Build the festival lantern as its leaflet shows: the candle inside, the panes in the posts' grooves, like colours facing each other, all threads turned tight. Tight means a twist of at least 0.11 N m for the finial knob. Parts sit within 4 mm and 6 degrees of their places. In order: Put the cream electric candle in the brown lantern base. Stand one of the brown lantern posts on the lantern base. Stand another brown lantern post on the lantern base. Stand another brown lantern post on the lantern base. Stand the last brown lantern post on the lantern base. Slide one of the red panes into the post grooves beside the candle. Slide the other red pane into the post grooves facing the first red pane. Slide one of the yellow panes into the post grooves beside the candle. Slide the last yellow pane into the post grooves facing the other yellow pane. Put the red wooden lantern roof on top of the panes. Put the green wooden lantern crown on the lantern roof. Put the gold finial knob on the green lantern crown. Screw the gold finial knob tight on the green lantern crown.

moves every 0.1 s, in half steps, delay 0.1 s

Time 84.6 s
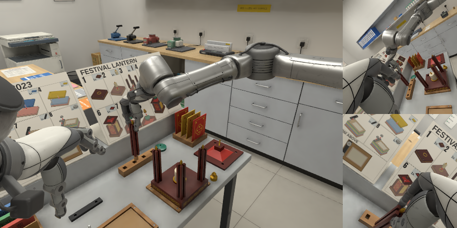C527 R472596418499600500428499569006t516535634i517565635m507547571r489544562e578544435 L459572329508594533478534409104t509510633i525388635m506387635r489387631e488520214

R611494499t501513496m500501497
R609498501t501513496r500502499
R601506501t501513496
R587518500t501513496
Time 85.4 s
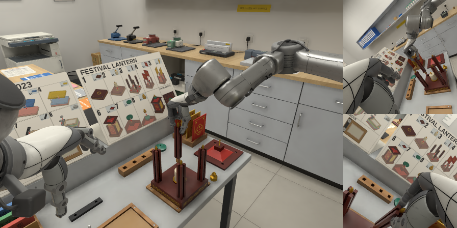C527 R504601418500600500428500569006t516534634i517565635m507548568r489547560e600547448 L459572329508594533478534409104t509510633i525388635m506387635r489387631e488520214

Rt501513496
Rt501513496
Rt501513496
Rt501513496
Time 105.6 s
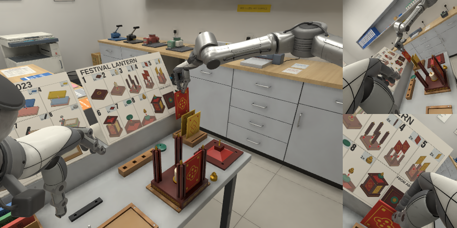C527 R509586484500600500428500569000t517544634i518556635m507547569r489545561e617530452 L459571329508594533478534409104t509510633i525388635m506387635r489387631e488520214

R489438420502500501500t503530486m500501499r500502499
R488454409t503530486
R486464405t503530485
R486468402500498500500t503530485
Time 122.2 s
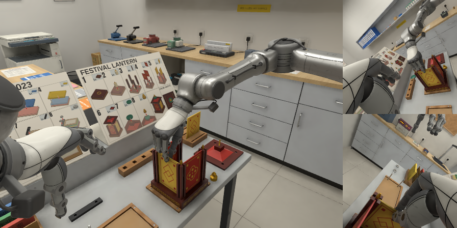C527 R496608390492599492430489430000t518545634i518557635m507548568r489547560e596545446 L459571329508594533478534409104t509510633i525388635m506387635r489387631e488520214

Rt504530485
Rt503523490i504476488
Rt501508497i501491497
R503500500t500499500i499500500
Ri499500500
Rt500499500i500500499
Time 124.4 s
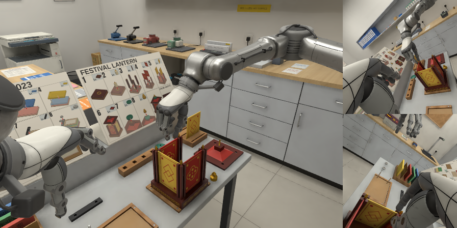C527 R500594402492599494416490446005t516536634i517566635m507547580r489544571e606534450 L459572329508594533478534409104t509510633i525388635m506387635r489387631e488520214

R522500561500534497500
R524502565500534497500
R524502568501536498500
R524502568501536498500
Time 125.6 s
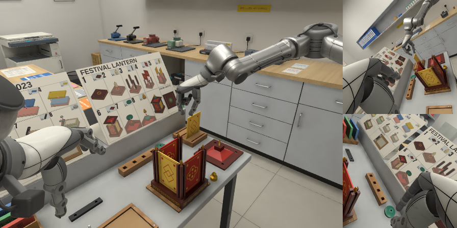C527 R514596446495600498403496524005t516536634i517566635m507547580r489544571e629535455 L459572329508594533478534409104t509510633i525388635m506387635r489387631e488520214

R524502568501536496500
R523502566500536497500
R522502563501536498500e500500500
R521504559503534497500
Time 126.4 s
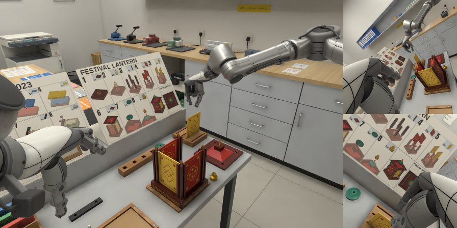C527 R522601472500600500427500568005t516536634i517566635m507547580r489544571e631538455 L459572329508594533478534409104t509510633i525388635m506387635r489387631e488520214

R509544523
R506540508
R503522500
R503506497
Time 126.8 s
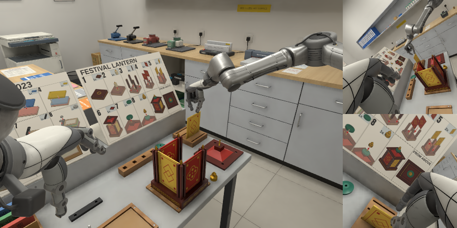C527 R524609475500600500428500569005t516536634i517566635m507547580r489544571e631542455 L459572329508594533478534408104t509510633i525388635m506387635r489387631e488520214

hold
hold
R503510500
R502524501e494510500
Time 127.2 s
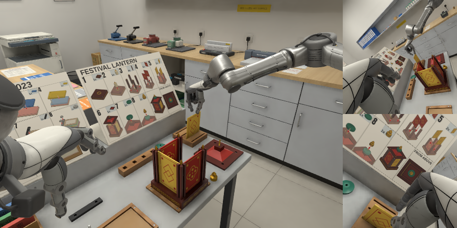C527 R524610475500600500428500569005t516536634i517566635m507547580r489544571e631543456 L459572329508594533478534409104t509510633i525388635m506387635r489387631e488520214

R502526501
R503518500
R504510498
hold
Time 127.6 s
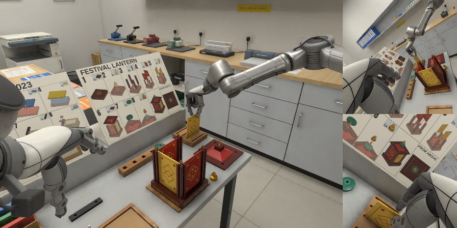C527 R524614475500600500428500569005t516536634i517566635m507547580r489544571e631545455 L459572329508594533478534409104t509510633i525388635m506387635r489387631e488520214

hold
hold
Rt500504500i500498500
Rt501505500i501496500
Rt501505500
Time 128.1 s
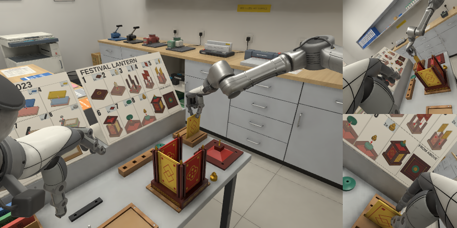C527 R524615475500600500428500569001t517539635i517564635m507547580r489544571e631545456 L459572329508594533478534409104t509510633i525388635m506387635r489387631e488520214

Rt501505500i501496500
Rt501505500i500496500
Rt501504500i500496500
Rt500501500i500498500
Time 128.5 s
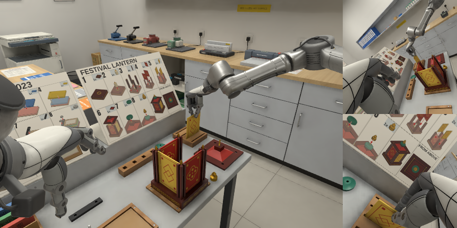C527 R524614475500600500428500569000t517543635i517560636m507547580r489544571e631545456 L459572329508594533478534409104t509510633i525388635m506387635r489387631e488520214

Rt501512496i502489496m500500499r500500499
Rt502524489i504478489m500500496r500500497
Rt504532484i506471484
R501486498t503530484m500500497r500500497
R501460498t503530485i505471484m500500497r500500497
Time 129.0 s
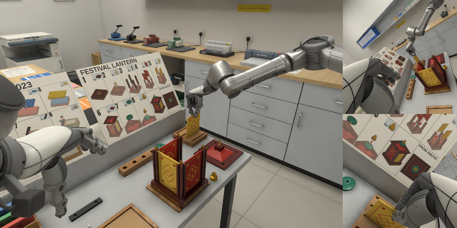C527 R524614475500600500428500569000t518546634i518559635m507547576r489544569e631545456 L459572329508594533478534408104t509510633i525388635m506387635r489387631e488520214

R503434500t503529485m500500497r500500497
R503416497t503530485i506471485m500500497r500500497
R500414484500496500500t503530485m500500497r500501497e498450496
R497426469500488500500t503530485m500500497r500501497
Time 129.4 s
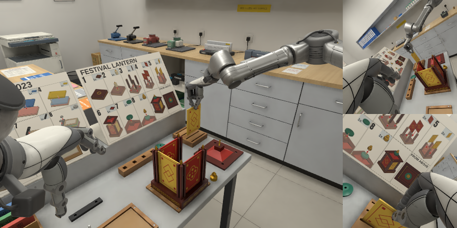C527 R523600474499600500427500569000t518546634i518558635m507547573r490544565e632536455 L459572329508594533478534409104t509510633i525388635m506387635r489387631e488520214

R497444461500480500500t503530485m500500497r500501497
R497460461500470500500t503530485m500500497
R497470461499464502500t503530485m500501497r499501498
R498472456499462502500t503530485
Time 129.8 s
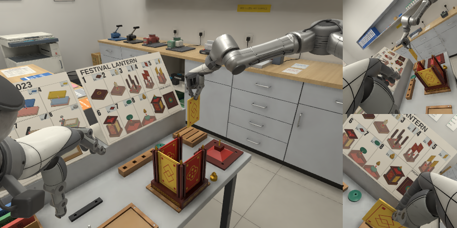C527 R522589466499600500416499555000t518546634i518558635m507548569r489545561e634530454 L459572329508594533478534409104t509510633i525388635m506387635r489387631e488520214

R496472452499464502500t503530485r500501499
R494472448499464502500t503530485
R494472445499462502500t503530485r500501500
R494472445499462502500t503529485e495480496
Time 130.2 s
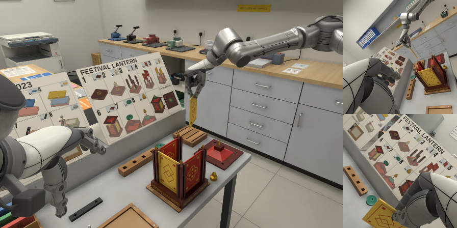C527 R520583455498600500404498529000t518546634i518558635m507549568r489546560e635527454 L459572329508594533478534409104t509510633i525388635m506387635r489387631e488520214

R496472446499464502500t503529485i506471484
R497472445499464502500t503530485
R497474445499462502500t503529485
R496472446499462502500t503529485
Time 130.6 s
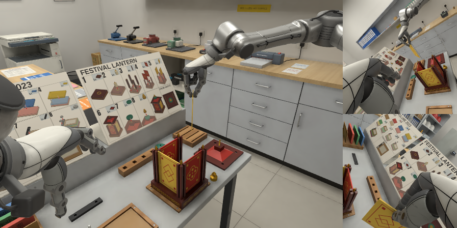C527 R519578443497600499400497501000t518546634i518558635m507549568r489547560e634524453 L459572329508594533478534409104t509510633i525388635m506387635r489387631e488520214

R494472445499462502500t503529485
R494472445499462502500t503529485
R496474446499464502500t503529485
R496474446499464502500t503529485
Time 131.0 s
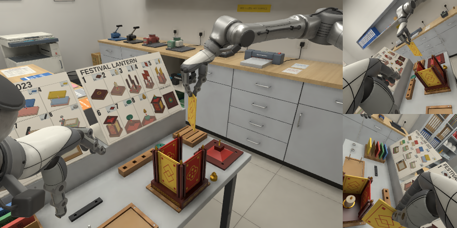C527 R517572431496600499404496472000t518546634i518558635m507549568r489547560e629522453 L459572329508594533478534409104t509510633i525388635m506387635r489387631e488520214

R496474446500462500500t503529485
R494474448500462500500t503529485e463500495
R495478454497464500500t503529486e461498493
R495482459497464500500t502529486
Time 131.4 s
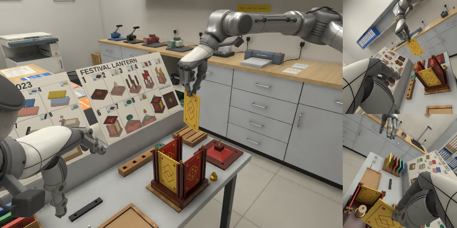C527 R515567420496600498416495447000t518546634i518558635m507549568r489547560e622522452 L459572329508594533478534408104t509510633i525388635m506387635r489387631e488520214

R498488459499466502500t502529486
R499494457500472500500t502530485
R498506465500482500500t502530485
R500524479t502530485
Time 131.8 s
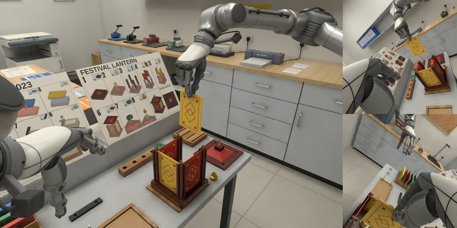C527 R513565411496600496430495428000t518545634i518558635m507549568r489547560e616524451 L459572329508594533478534408104t509510633i525388635m506387635r489387631e488520214

R502528491t502530485
Rt502530485
Rt502530485
R503498500t502530485
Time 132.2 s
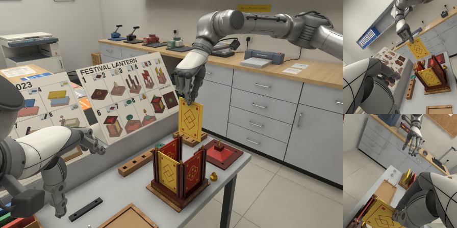C527 R513569409496600496431495427000t518545634i518558635m507549568r489547560e615526451 L459572329508594533478534408104t509510633i525388635m506387635r489387631e488520214

Rt502530485
R504502501t502530485
R509508505500498500500t502530485
R510514503t502530485
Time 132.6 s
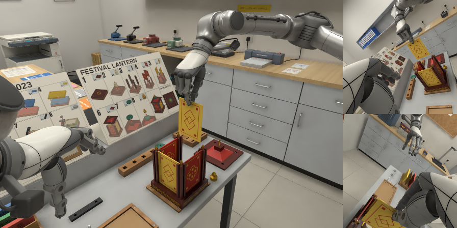C527 R514570409497600496432495427000t518545634i518558635m507549568r489547560e616526451 L459572329508594533478534409104t509510633i525388635m506387635r489387631e488520214

R507514501t502530485
R504512501t502530485
R504514501t502530485
R503514500t502530485
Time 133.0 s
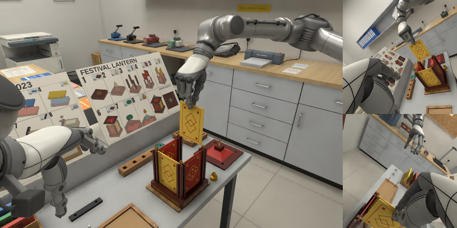C527 R514574409497600496432495427000t518545634i518558635m507549568r489547560e616528452 L459572329508594533478534409104t509510633i525388635m506387635r489387631e488520214

R503514500t502530485
R503510500t502529485
Rt502529485
Rt502530485
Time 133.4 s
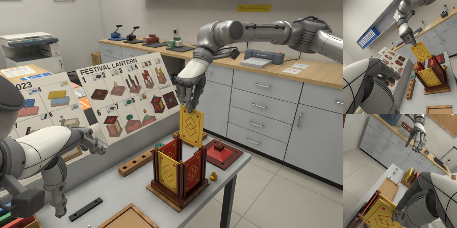C527 R514576409497600496432495427000t518546634i518558635m507549568r489547560e616530452 L459572329508594533478534409104t509510633i525388635m506387635r489387631e488520214

Rt502529486i506471484
Rt502529486
R503506500t502529486
R503520500t502529485e493506499
R501532498501498498500t502530485
R501538498t502530485
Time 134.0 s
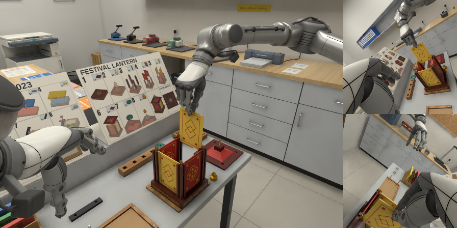C527 R514580409497600496432495426000t518545634i518558635m507549568r489547560e615531452 L459572329508594533478534409104t509510633i525388635m506387635r489387631e488520214

R501548498t502529486
R503558500t502529486
R503566500t502529486
R504570501t502529485e496534502
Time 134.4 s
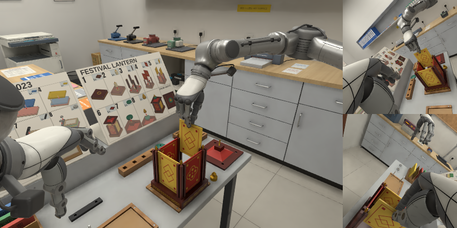C527 R514593409498600497433496426000t518545634i518558635m507549568r489547560e615538453 L459572329508594533478534409104t509510633i525388635m506387635r489387631e488520214

R503562500t501529485e494530500
R503552500t501529486e493526499
R504542498t501529486
R504528498t501529486
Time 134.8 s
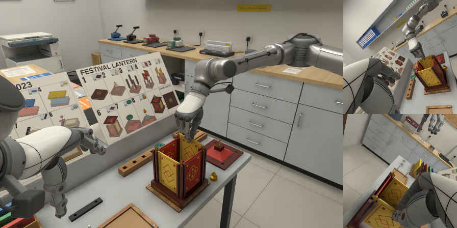C527 R514606409498600497433496426000t518545634i518558635m507549568r489547560e614543453 L459572329508594533478534408104t509510633i525388635m506387635r489387631e488521214

R503514500t501529486
R503506500t501529486
Rt501529486
Rt501529486
Rt501529486
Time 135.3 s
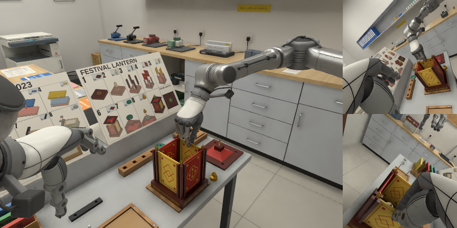C527 R514608409497600497433496426000t518545634i518558635m507549568r489547560e614544453 L459572329508594533478534409104t509510633i525388635m506387635r489387631e488521214

Rt500515494i503484493
Rt500499500i500499500
Ri500501500
hold
Rt500500499i500501500
hold
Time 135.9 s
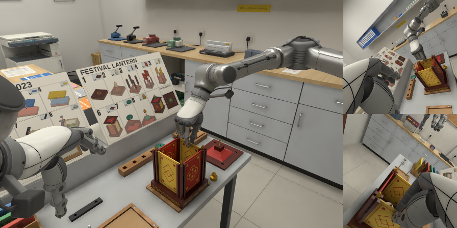C527 R514608409497600497433496426000t517543634i518560635m507549568r489547560e614545453 L459572329508594533478534409104t509510633i525388635m506387635r489387631e488521214

Rt499495500i499505500m500500501
Rt498489500i498510499m500500502r500498505
Rt498486501i499513500m500499507r500499505
Rt498487500i499513500m500499505r500499506
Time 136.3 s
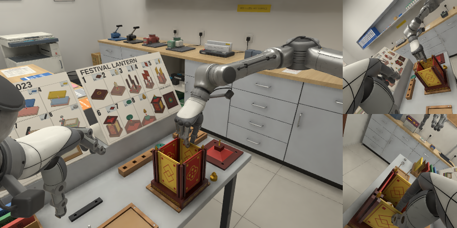C527 R514608409497600497433496426006t516536634i517567635m507549569r489545563e614545453 L459572329508594533478534409104t509510633i525388635m506387635r489387631e488521214

Rt498489500i500511501m499499507r500499506
Rt498490500i500511500m499499506
Rt499492500m500500502r500499504
Ri500503500m500500503
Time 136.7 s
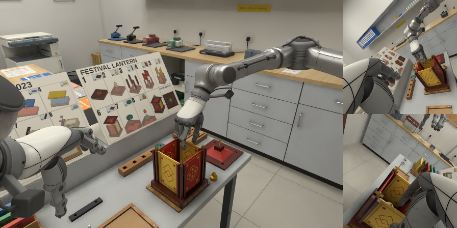C527 R514608409497600497433496426027t514521634i516582635m506547578r489544570e614545453 L459572329508594533478534409104t509510633i525388635m506387635r489387631e488521214

hold
hold
hold
hold
R503484500
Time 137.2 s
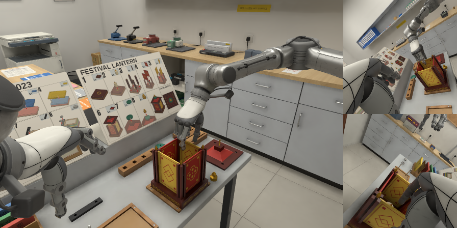C527 R514608409497600497433496426031t513518634i516584635m507547580r489544571e614545453 L459572329508594533478534409104t509510633i525388635m506387635r489387631e488521214

R503460500
R514450512
R533456533501502498500
R550478553
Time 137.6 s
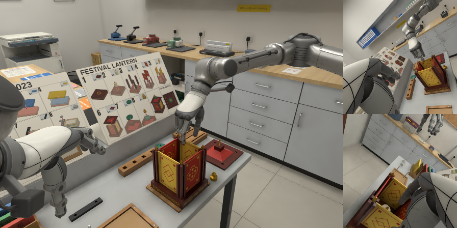C527 R515600411497600497432496426031t513518634i516584635m507547580r489544571e618540454 L459572329508594533478534409104t509510633i525388635m506387635r489387631e488521214

R561504564e556498511
R566520571501500498500
R564526573
R564528570503500497500
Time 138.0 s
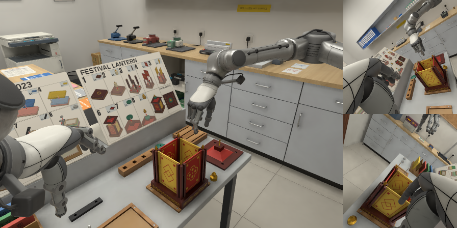C527 R528601425498600498432497427031t513518634i516584635m507547580r489544571e632541456 L459571329508594533478534409104t509510633i525388635m506387635r489387631e488520214

R563528569
R561532564501502498500e543510502
R555542559501502498500e537512500
R544552547e524518499
